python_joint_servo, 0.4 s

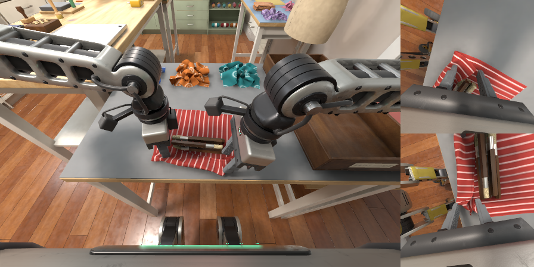R joints 86 43 -85 139 -92 79 8, 272 -66 40, 0 26 -96, 100 -3 -1, 38. L joints 101 35 -104 125 -87 79 -170, 327 97 18, 0 0 -100, 98 21 0, 46. Torso joints 285. Base. Head 0 53. Camera 114 0 350, 61 0 -80, 0 -100 0
right.servo_j([1.494, 0.742, -1.483, 2.422, -1.610, 1.371, 0.143])
right.gripper.move(0.038)
left.servo_j([1.760, 0.618, -1.812, 2.185, -1.515, 1.377, -2.960])
left.gripper.move(0.046)
torso.move(0.285)
base.move(0.000, 0.000, 0.000)
head.move(0.001, 0.920)

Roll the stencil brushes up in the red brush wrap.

right.servo_j([1.486, 0.743, -1.500, 2.423, -1.632, 1.363, 0.141])
left.servo_j([1.752, 0.616, -1.819, 2.185, -1.527, 1.372, -2.955])
torso.move(0.287)
